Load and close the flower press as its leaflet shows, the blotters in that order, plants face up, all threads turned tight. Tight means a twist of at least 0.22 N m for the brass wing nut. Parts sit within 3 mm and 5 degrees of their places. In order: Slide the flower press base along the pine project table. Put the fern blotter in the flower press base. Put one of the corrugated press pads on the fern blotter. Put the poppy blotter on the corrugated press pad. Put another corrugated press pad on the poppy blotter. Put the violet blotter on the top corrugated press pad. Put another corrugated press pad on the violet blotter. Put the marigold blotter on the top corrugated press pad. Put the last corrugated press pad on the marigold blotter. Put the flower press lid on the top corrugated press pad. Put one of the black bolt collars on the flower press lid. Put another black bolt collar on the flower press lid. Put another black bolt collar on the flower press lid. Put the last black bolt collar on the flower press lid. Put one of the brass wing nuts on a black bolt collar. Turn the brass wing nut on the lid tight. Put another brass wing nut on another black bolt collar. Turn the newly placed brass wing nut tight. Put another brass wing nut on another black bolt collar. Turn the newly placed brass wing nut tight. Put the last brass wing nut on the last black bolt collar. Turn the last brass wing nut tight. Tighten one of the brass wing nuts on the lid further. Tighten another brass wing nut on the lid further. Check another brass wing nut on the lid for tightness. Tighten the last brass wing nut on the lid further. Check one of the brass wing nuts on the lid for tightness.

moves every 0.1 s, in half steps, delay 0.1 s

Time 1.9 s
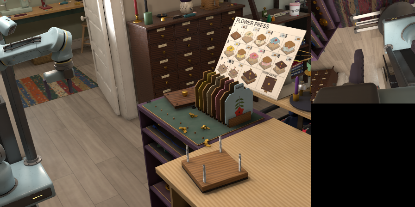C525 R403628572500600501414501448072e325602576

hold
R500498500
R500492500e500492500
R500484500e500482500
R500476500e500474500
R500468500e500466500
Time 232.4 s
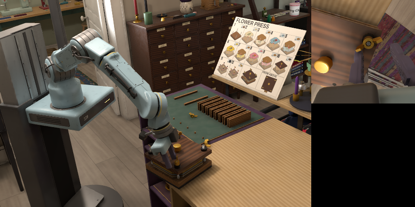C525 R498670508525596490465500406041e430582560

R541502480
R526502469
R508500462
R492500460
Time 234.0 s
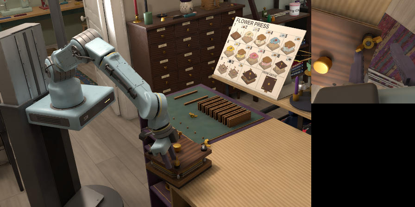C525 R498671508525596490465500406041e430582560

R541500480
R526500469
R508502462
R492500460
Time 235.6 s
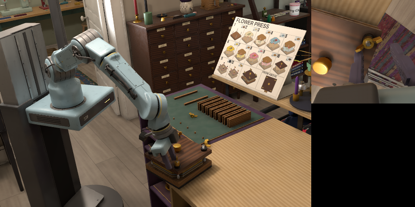C525 R498671508525596490465500406041e431582560

R509506487
R497506488
hold
hold
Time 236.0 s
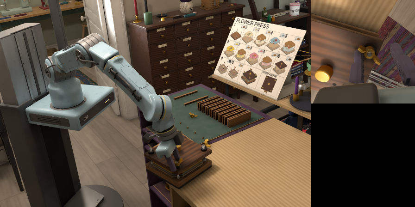C525 R500672506525596491465500406041e433586560

hold
R500500498500500500460
R500500498500500500460
R500500498500500500461
hold
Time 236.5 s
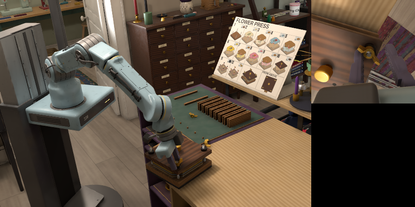C525 R500672506525596491465500406028e433586560

hold
hold
hold
hold
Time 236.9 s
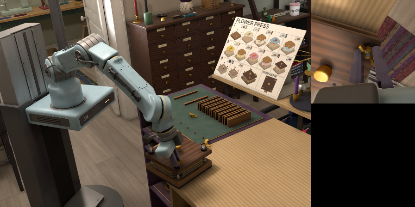C525 R500672506525596491465500406015e433586560

R502500500500532500500
R504500500500562500500
R504500498500572500500
R504500498500574500500e540498534
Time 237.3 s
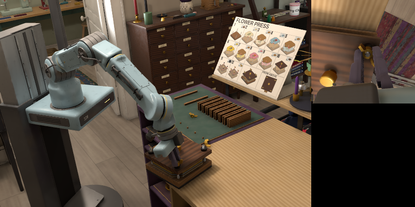C525 R500672505522596484439500420015e439584565

R504500496500574500500
R504500496500574500500
R504500494500576500500
R502500494500574498500
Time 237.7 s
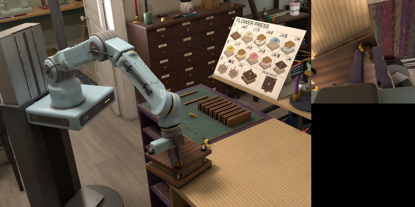C525 R501672505512596476409500458015e445586570

R502500492500572498500
R502500492500574500500
R500500492500574500500
R500498492500570500500
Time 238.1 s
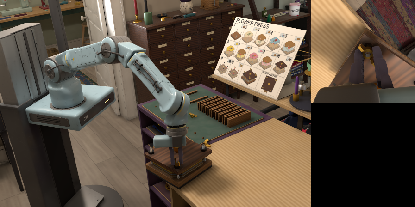C525 R501673504497596474401500512015e453593575

R500498494498544498500
hold
hold
hold
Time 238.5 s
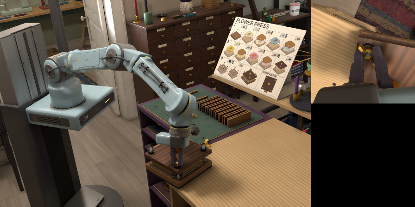C525 R501673503490596476410501543015e456600575

R502500496500520500500
R500500494500540500500
R500500494500546500500
R500500494500544500500
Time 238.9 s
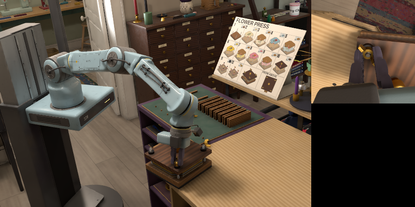C525 R500673503486596478417500556015e456604574

R502500494498528500500
R502500496
hold
hold
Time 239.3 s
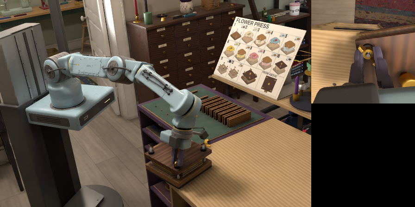C525 R500673503481596481430500571015e456611572

hold
R502500496500500498500
hold
hold
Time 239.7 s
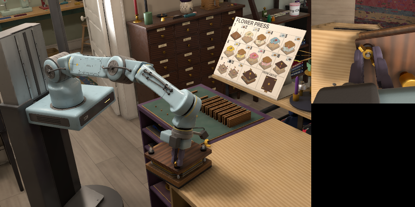C525 R500672503481596481430500571015e456611572

hold
hold
hold
R500500500500500500500
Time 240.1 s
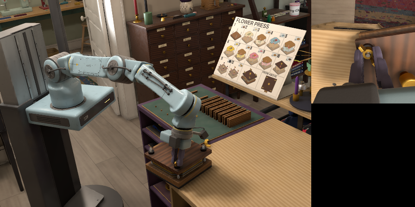C525 R500672503482597482430500571015e456611572

hold
hold
hold
hold
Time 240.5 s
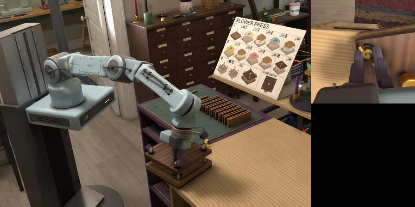C525 R500672503482597482430500571015e456610572

hold
hold
hold
R500500500500500500515
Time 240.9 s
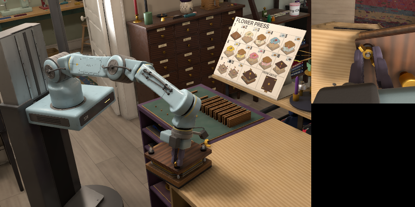C525 R500672503482597482430500571015e456610572

hold
hold
hold
hold
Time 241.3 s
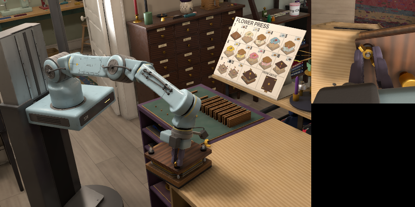C525 R500672503482597482430500571015e456610572

hold
hold
hold
hold
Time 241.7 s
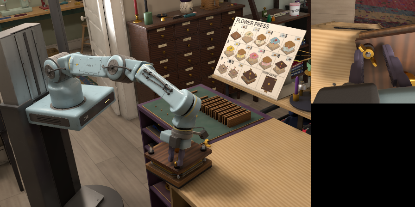C525 R500672503482597481430500571030e456610572

hold
R502488498500492500504
R504476494498486500500
R506464494
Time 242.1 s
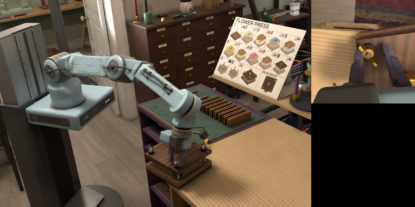C525 R500672502482597481428500570030e456609572

R504466498502496500500
R500480498504488502500
R494494496508474504500
R490502497514454505500
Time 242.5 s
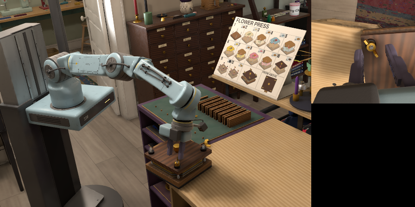C525 R501665502483597480423500564034e455607572

R486502497520434507500
R486500501522420507500
R486502501522416505500
R486504501522412503500
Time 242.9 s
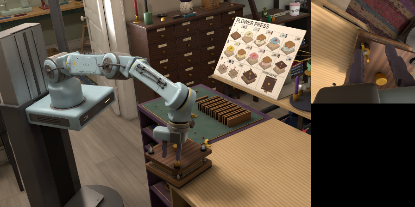C525 R498665501487598486403490522034e452605569

R488502503522410501500
R490502505520410499500
R492502504518410497500
R494504506516410495500
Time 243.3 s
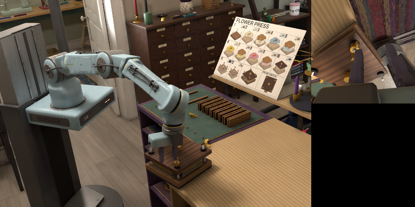C525 R496666502492600495411491456034e448602566

R496504506514410493500
R498502508512408491500
R498504508509408489500
R501504510509406485500
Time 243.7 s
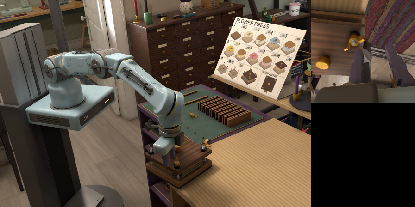C525 R495667503498600502458501409034e444600563

R502502508507406486500
R502500508503408484500
R505502510503412482500
R505500510501416482500
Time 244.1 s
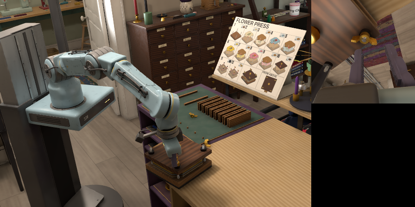C525 R495667505505600508527507404034e439598560

R504500508499430486500
R504498506497452490500
R502498502500470492500
R502500500500486496500
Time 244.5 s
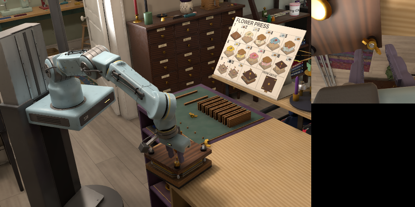C525 R496667506510599512572501430034e436596558

hold
R500500502
hold
hold
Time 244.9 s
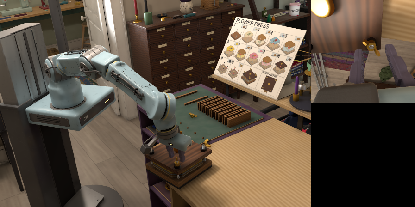C525 R496667507511599512576499435034e435596557

hold
hold
hold
hold
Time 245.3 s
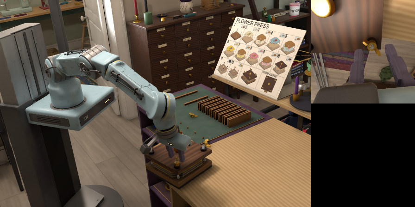C525 R496667507511599512576499435034e435596557

R500500498500490500500
R498498498500478500500
R498496496500468500500
R498496494502462500500
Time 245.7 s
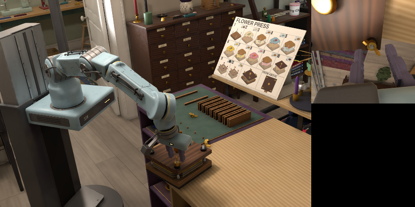C525 R496667506510599513581499441034e436597557

R500514496502470500500
R502534498500484500500
R506532498500492500500
R508522498
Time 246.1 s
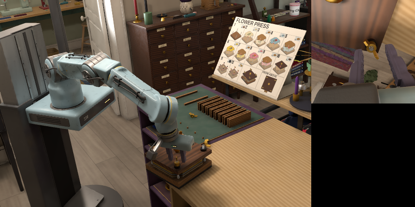C525 R496670506508598516591500459034e437604556

R506510498
hold
hold
hold
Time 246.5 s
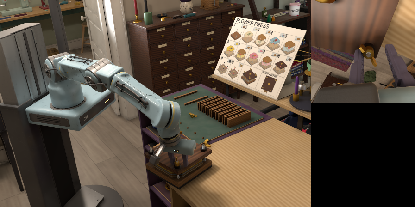C525 R497672505507598516592499460034e439609556

R500500500500500500466
hold
hold
hold
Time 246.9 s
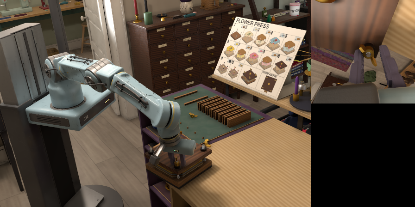C525 R497672505507598516592500460019e439609556

hold
hold
hold
hold
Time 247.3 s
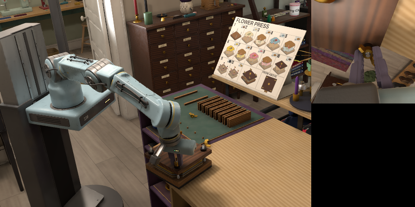C525 R497672505508598516592499461015e439609557

R500500502500530500500
R500500504500560500500
R502500506500570502500
R502500504500568502500
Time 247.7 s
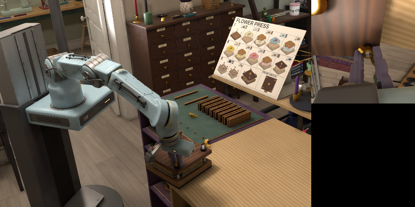C525 R497672505512598513578499437015e437604556

R500500504502544500500
hold
hold
hold
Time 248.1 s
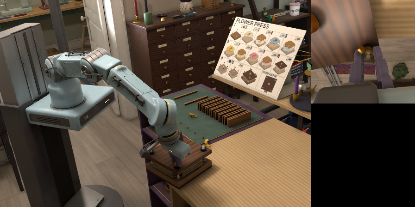C525 R498672506514598510560500420015e436599557

R500500502500534500500
R502500504500568500500
R504500504500580502500
R504500502502582502500
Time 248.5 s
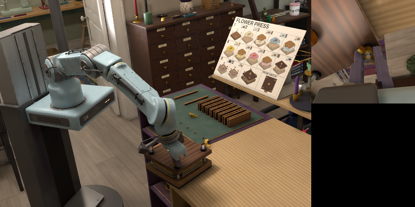C525 R498672506517598506533500405015e436596558

R504500502500582500500
R504500502500584500500
R504500500500586500500
R504500500500580500500
